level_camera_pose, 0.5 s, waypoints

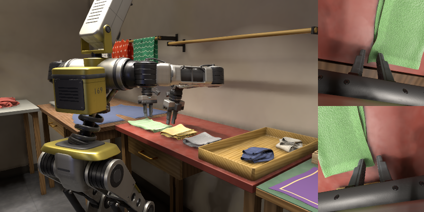R 57 337 1345, -18 98 8, 79 9 60, 26. L -70 337 1512, 4 98 -19, -79 -9 -60, 26. Base. Camera 1130, 0 18 98, 100 2 0
R514584586482598508579509560026 L482584628504598481421491440026 B500500500

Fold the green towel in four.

R514580586485598510579505561026 L482579628507598483421495439026
